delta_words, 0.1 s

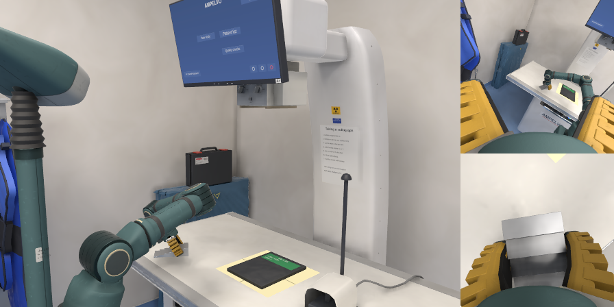R -212 618 1499, 50 86 6, 12 0 -99, 57. L -916 101 905, 50 7 87, 85 -24 -47, 87. Camera 689, 0 14 99, 100 0 0

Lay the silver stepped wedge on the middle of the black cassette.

R right 3 up 6 tipaway 0 close 10 L right 0 open 1
